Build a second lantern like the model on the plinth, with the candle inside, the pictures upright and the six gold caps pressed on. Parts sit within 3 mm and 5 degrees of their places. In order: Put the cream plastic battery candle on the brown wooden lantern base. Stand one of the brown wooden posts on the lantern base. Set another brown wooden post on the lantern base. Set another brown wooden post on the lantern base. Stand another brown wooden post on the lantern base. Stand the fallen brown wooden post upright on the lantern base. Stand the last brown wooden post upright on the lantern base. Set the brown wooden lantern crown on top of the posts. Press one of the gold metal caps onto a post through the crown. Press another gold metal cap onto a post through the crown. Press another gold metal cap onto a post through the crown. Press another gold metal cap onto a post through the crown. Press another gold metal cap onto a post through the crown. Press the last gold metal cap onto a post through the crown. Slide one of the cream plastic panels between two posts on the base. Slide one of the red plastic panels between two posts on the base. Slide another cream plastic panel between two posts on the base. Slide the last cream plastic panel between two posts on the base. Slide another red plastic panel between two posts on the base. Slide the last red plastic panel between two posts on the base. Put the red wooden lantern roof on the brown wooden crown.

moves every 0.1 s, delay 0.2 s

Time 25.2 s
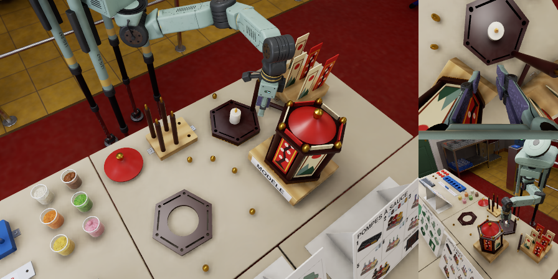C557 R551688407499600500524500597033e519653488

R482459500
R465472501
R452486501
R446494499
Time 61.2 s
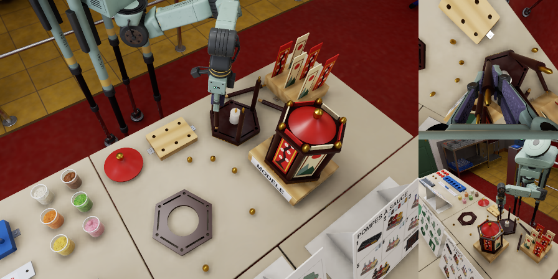C557 R512684404498600500521500598016e517646491

hold
hold
R500505500
R500511501
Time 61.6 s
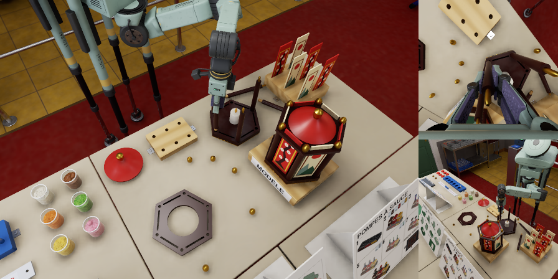C557 R512685404497600499521501598016e518648491

R500514501
R500513501
R500508500
hold
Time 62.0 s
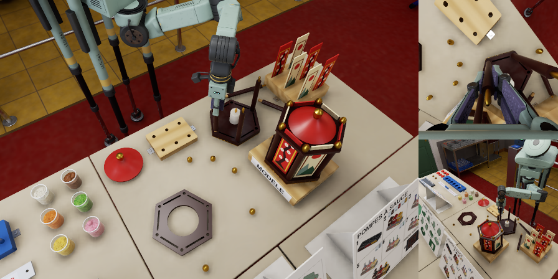C557 R512689404497600499521501598016e518649492

hold
hold
R500500500500500500522
hold
hold
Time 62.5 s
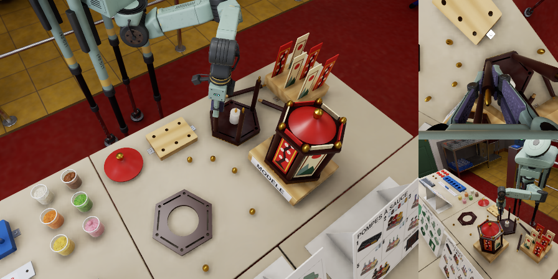C557 R512691404497600499521501598016e519650492

hold
hold
hold
hold
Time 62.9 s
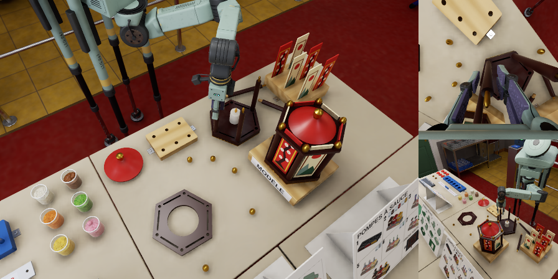C557 R512691404497600499521501598038e519650492

hold
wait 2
R500488500
R500474500
R500459500
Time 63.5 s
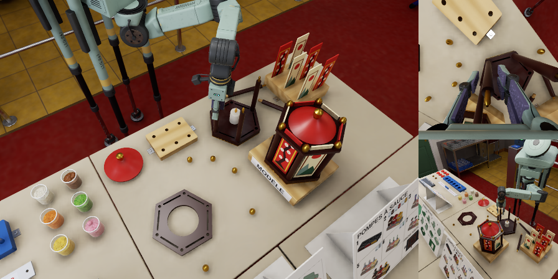C557 R512691404497600499521501598038e519650492

R500451500500499500500
R502455502500494500500
R504467505501489500500
R507484507501484500500
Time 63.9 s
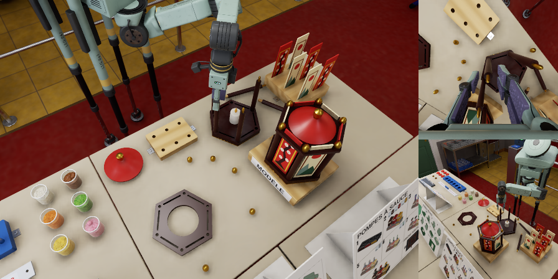C557 R512676404497600499520502598038e516643490

R508497508500482500500
R508504509500480500500
R508505510500480500500
R508505509500480499500e497493513
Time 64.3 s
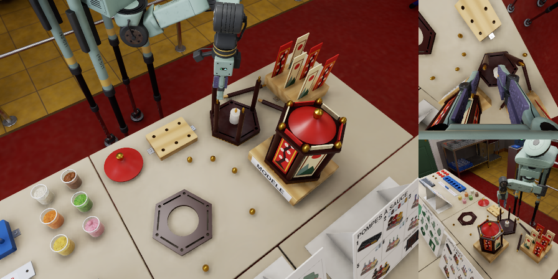C557 R514667406497600499500501600038e514638492

R508505509500480499500
R508505509500480500500
R508505509500480500500
R508505509500480500500
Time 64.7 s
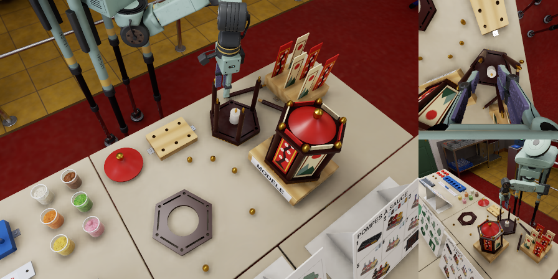C557 R517669410498600498472501596038e513636497

R508504509500480500500
R508504508500481500500
R508505508501481500500e501503507
R507505509501480500500e505510506
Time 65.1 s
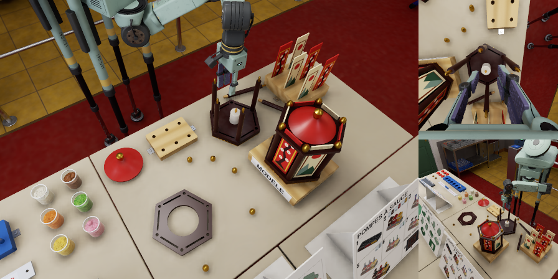C557 R521671414499600498445501584038e512635502

R508505509500480500500
R508505509500480500500
R508505509500480500500
R507505509500480500500
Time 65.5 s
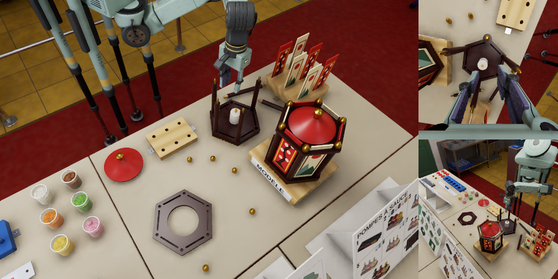C557 R524673418499600498424501565038e513637505

R507504509500481500500
R507504509501480500500e499500508
R508504509501480500500e503508507
R507505509500480500500e503509507
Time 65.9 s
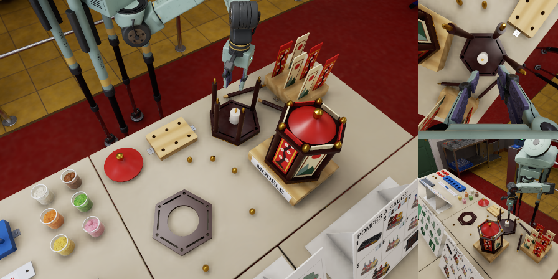C557 R527675421500600498409501541038e512636509

R507505510500480500500
R506505510500480500500
R506505510500480500500
R506505510500480500500
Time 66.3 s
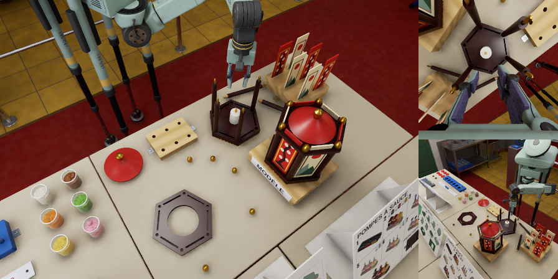C557 R530677425500600498401500513038e512638512

R506504510500481500500e500504508
R506504510501481500500e504511507
R506505510501480500500e502508507
R505505510500480500500
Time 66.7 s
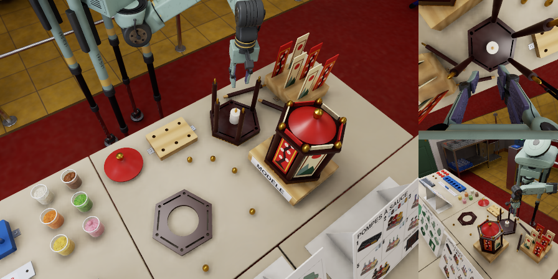C557 R532679429501600498401501484038e511637516

R504505511500480500500
R504505511500480500500
R505505511500480500500
R504504511500481500500
